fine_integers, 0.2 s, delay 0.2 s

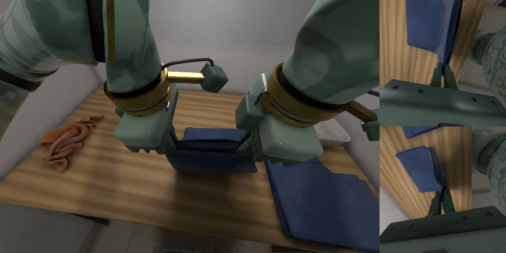R 352 -73 1044, 18 11 -98, -98 1 -18, 8. L 350 67 1039, 17 -11 -98, -99 1 -17, 8. Base. Head 7 47. Camera 194 9 1259, 67 8 -74, 12 -99 0
35196,-7319,104362,-20699,20765,-761,804,34988,6704,103869,-21606,22014,-3056,793,0,0,0,1199,8282

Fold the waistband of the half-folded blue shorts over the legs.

35253,-7377,104340,-20700,20794,-768,564,35047,6773,103873,-21581,22015,-3011,507,2821,-90,0,1199,8282
